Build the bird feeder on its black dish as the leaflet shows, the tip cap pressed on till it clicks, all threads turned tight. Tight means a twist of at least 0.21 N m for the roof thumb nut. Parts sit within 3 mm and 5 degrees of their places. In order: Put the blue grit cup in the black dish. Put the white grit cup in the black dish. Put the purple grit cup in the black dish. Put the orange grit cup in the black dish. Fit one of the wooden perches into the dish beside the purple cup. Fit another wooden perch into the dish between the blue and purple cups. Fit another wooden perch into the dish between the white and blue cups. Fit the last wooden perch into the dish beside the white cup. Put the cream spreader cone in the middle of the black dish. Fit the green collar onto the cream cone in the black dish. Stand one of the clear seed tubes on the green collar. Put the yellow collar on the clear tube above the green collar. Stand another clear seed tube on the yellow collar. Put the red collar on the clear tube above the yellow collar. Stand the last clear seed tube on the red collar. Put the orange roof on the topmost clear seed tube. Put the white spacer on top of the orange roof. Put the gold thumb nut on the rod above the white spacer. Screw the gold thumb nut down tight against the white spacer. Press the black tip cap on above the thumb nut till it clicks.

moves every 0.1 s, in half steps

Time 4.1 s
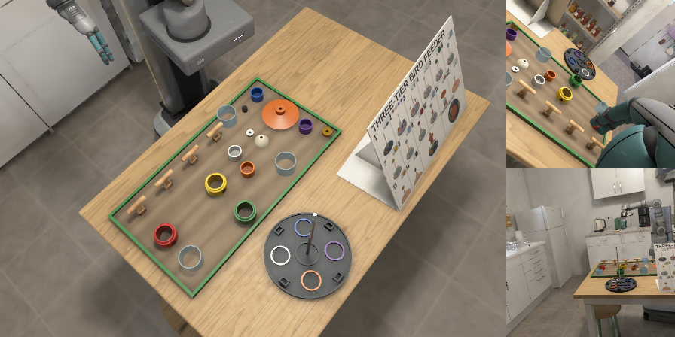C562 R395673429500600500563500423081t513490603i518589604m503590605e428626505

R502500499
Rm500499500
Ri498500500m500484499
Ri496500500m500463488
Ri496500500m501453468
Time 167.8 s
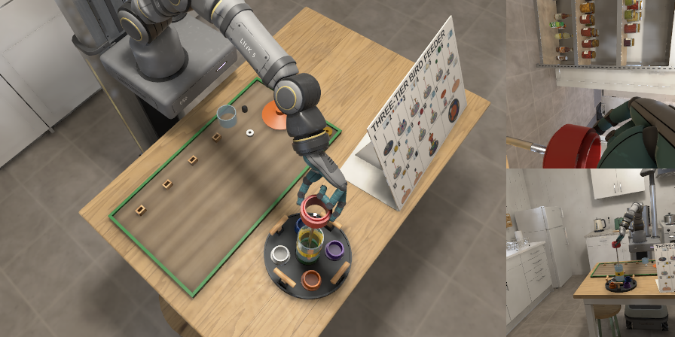C562 R519677322468577445586500450036t513506605i513571606m506537554e462626419

R499608498
R500610500
R497612499
R498608501
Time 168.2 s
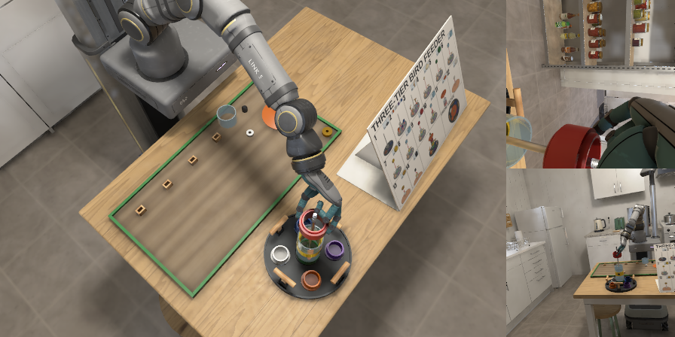C562 R519694322468577445586500450036t513506605i513571606m506537554e467631418

R498586501
R498562501
R500538500
R499524498
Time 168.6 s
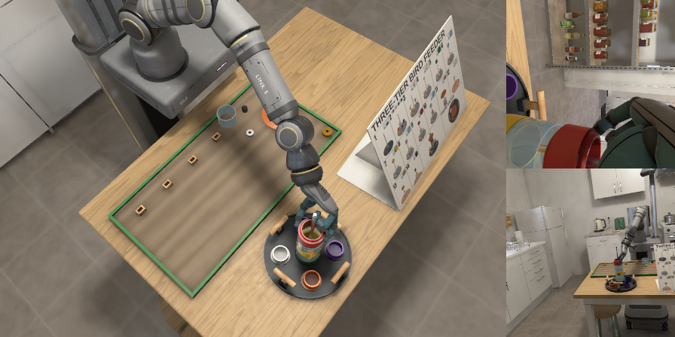C562 R519706322468577445586500450036t513506605i513571606m506537554e470637418

R500516500
R500512500
hold
hold
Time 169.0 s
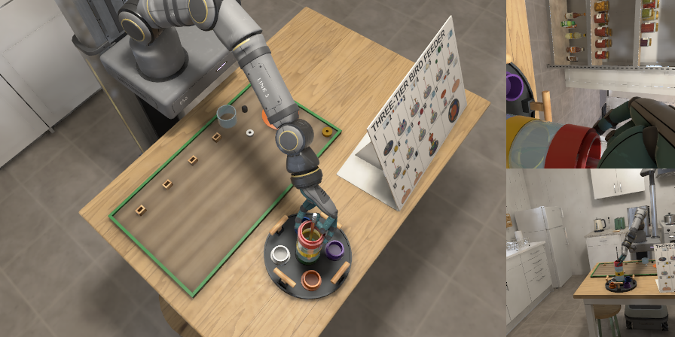C562 R519709322468577445586500450036t513506605i513571606m506537554e471638418

hold
Rt501506500i499494500m500501499
R499498498t501502500i500498500m500500499
Rt500499500i500501500m500499500
Rt500499500i501501500m500499501
Rt500498500i501502500
Rt500497500i500502500
Rt500496500i500504500
R500496500t500497500i500504500m500500503
R503486508i500503500m500500505
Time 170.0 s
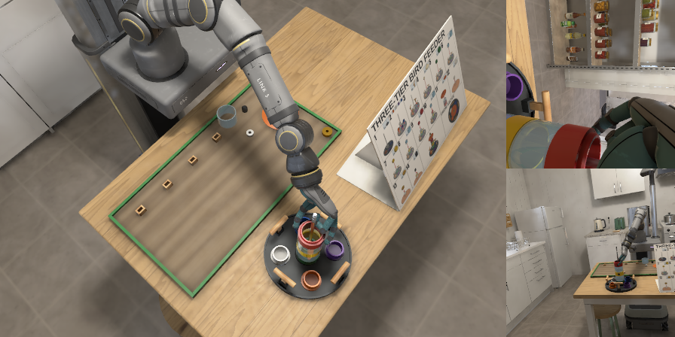C562 R519709322468577444587500450043t513501605i513577606m506537554e471638418

R508472522500502500500m500500505
R509466555500512500500m500500505
R504464590500524500500
R496472617500534500500m500500503
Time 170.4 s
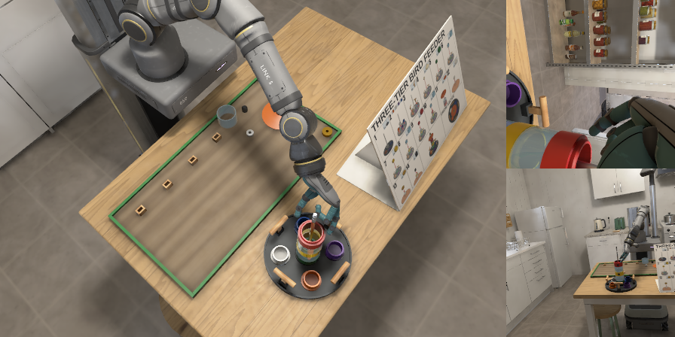C562 R520704328465577446584500446044t513500605i513578606m506536561e473635425

R485480629500540500500
R473492633500542500500
R465500633500544500500
R457506632498542501500
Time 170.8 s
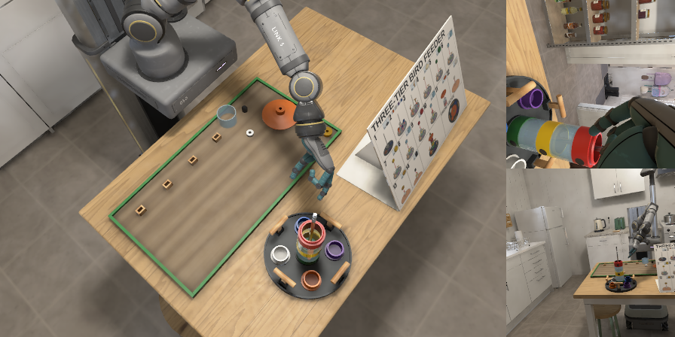C562 R517702349455577455571500429044t513500605i513578606m506536562e476632445

R453512629498542501500
R446516627499542503500
R442520625501544502500
R439522622501544502500
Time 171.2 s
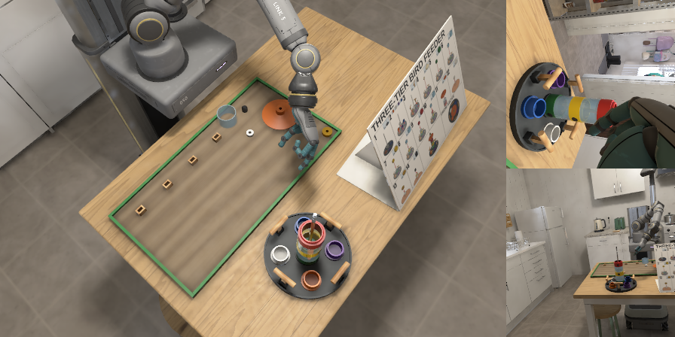C562 R509705370446577465553499415044t513500605i513578606m506536562e474631462

R435526620501542502500
R430528616501542502500
R425532613501542502500
R422534609501542502500
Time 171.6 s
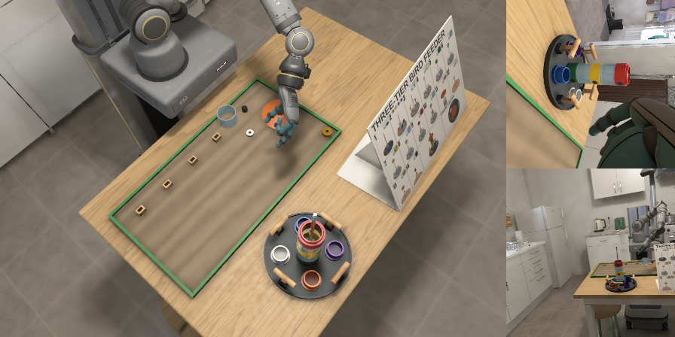C562 R498709390440577479533500406044t513500605i513578606m506536562e470631473

R418536607501542502500
R415540602501542502500
R411542600501544502500
R408544595501542502500
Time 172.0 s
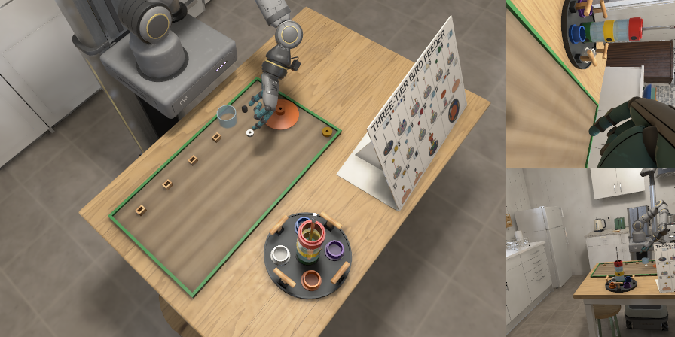C562 R485715407437577493511500401044t513500605i513578606m506536562e465631481

R405548592501542502500
R405556585501542502500
R410560574501540502500
R433546551501530502500
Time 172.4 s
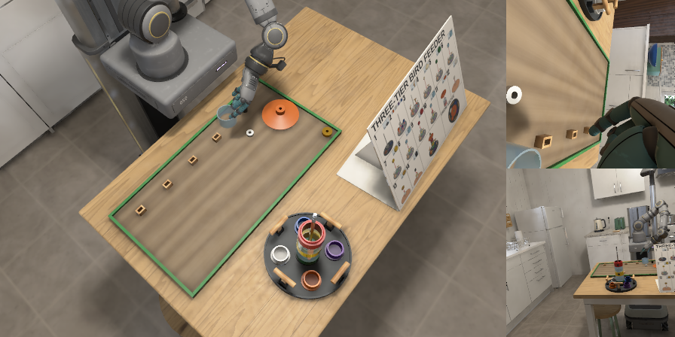C562 R470724421436577507489500401044t513500605i513578606m506536562e462632486

hold
R484510509500508500500
hold
hold
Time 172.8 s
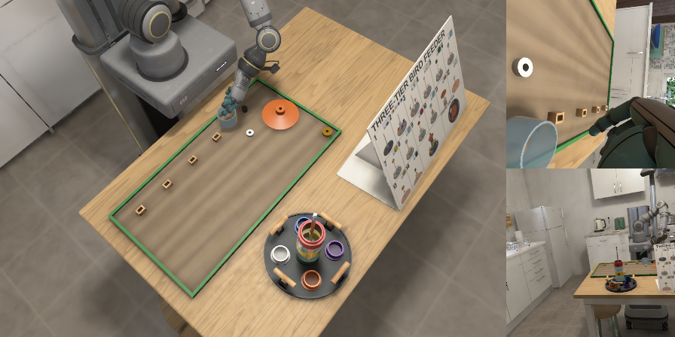C562 R465727425437577512481500402044t513500605i513578606m506536562e462632486

hold
R500526500
R502552499
R502568499
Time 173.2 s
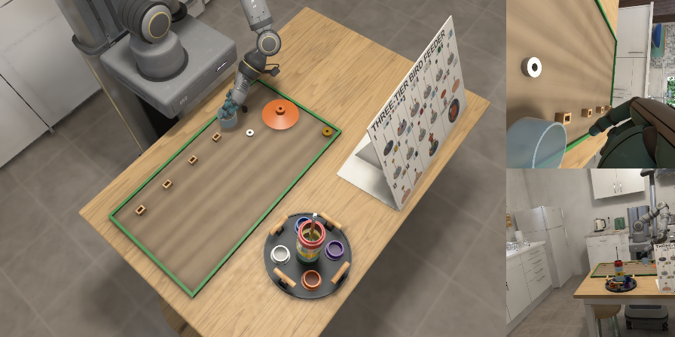C562 R465732425437577512481500402044t513500605i513578606m506536562e464635486

R499566498
R499552498
R499538498
R501522497
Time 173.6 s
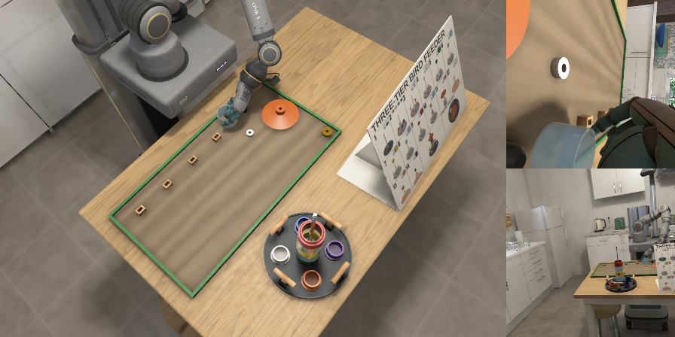C562 R466740425437577512481500402044t513500605i513578606m506536562e468641486

hold
hold
R499500498
R499500498
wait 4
R499498496
hold
hold
Rt500504500i500496500
